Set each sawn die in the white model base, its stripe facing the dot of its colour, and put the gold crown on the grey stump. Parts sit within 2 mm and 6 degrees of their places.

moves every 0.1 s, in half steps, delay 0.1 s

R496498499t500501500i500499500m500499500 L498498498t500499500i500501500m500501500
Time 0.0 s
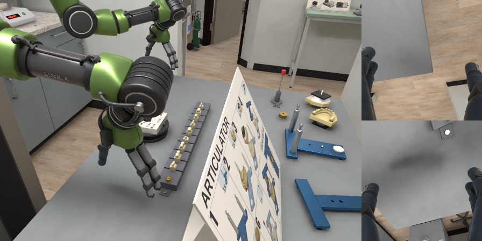C533 R471602354500600500584500445126t500425646i512574647m488574647e403521356 L479602522500600500416500555126t500575645i512426647m488426647e417549471

R505496495499496494500t500509500i500491500m500491500 L498492488500506500500t500491500i500509500m500509500
R518492487497488484500t500512500i500488500m500488500 L499482472502518498500t500488500i500512500m500512500
R528486477494480477500t500511500i500489500m500489500 L501474451503530495500t500489500i500511500m500511500
R535484467493474471500t500510499i500490499m500490499 L502468433503540495500t500489500i500511500m500511500
R532480464491468471500t500511500i500489500m500489500 L499468415504546497500t500489500i500511500m500511500
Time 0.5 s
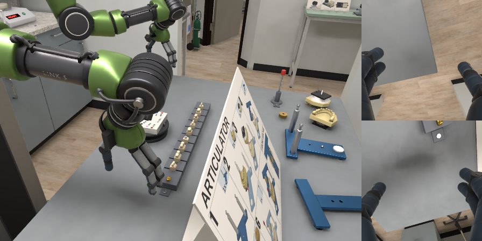C533 R474601352508600498587492451107t500437646i512561647m488561647e402522356 L479599517501600501422500563107t500563646i512438647m488438647e415550469

R528482461489464473500t500511500i500489500m500489500 L497470403502550498500t500489500i500511500m500511500
R519480460488462476500t500512500i500488500m500488500 L493472394500550500500t500489500i500511500m500511500
R513482459486460480500t500511500i500489500m500489500 L488476388498550500500t500489500i500511500m500511500
R505482459487458484500t500511500i500489500m500489500 L485478383498550502500t500489500i500511500m500511500
R501482457486456488500t500511500i500488500m500488500 L483480381498550502500t500489500i500511500m500511500
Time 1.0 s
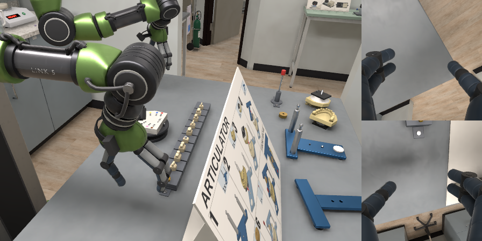C533 R480597344526596496593474476073t500454646i512544647m488544647e398526356 L479594497502600501448500585074t500546646i512455647m488455647e405552461

R492482457486456490500t500512500i500488500m500488500 L483482381498552502500t500489500i500512500m500512500
R488482457484456493500t500512500i500488500m500488500 L483484381498552502500t500488500i500512500m500512500
R484484458483456497500t500512500i500488500m500488500 L485486383498550502500t500488500i500512500m500512500
R480484459484456499500t500513500i500488500m500488500 L486488387498550502500t500487500i500513500m500513500
R475484460484456503500t500505499i500496499m500496499 L491488390498550502500t500496499i500503499m500503499
